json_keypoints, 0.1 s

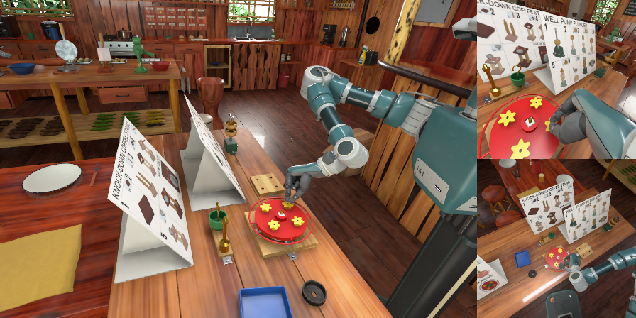R 448 -26 96, 28 30 -91, 76 -65 2, 0, tips 15 37 123, 18 49 125, 6 44 67, -10 41 59, -21 41 54. Base. Camera 587 576 593, 3 -85 -52, -100 -6 4
{"arm": {"points": [414.5, -62.9, 205.1, 440.5, -20.0, 95.6, 455.7, -33.0, 96.0], "thumb": [14.8, 37.5, 123.2], "index": [18.4, 49.0, 124.9], "middle": [6.0, 43.9, 67.1], "ring": [-10.0, 41.4, 59.4], "little": [-21.3, 40.6, 54.0]}, "base": [0.0, 0.0, 0.000]}

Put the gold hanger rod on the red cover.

{"arm": {"points": [413.7, -62.3, 208.8, 439.9, -19.6, 99.3, 455.0, -32.7, 99.6], "thumb": [14.8, 31.5, 123.2], "index": [18.4, 61.0, 126.9], "middle": [6.0, 43.9, 69.1], "ring": [-10.0, 41.4, 61.5], "little": [-21.3, 40.6, 56.0]}, "base": [-0.1, 0.0, 0.000]}
